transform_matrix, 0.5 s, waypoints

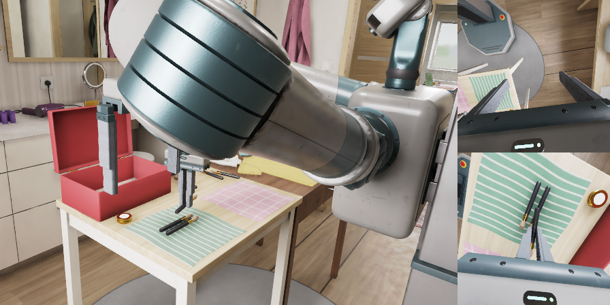R 561 110 54, 0 -1 -100, 97 26 0, 12. L 338 468 303, 1 0 -100, 1 100 0, 128. Base. Camera -111 859 534, 55 -78 -30, -80 -59 7
right matrix: -0.256 0.967 -0.002 0.561 0.967 0.256 -0.006 0.110 -0.005 -0.003 -1.000 0.054; gripper: 0.012
left matrix: -1.000 0.011 0.005 0.338 0.011 1.000 0.005 0.468 -0.005 0.005 -1.000 0.303; gripper: 0.128
base: 0.000 0.000 0.000

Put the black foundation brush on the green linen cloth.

right matrix: -0.004 1.000 -0.001 0.537 1.000 0.004 -0.002 0.162 -0.002 -0.001 -1.000 0.034; gripper: 0.000
left matrix: -1.000 0.011 0.007 0.338 0.011 1.000 0.004 0.468 -0.007 0.004 -1.000 0.303
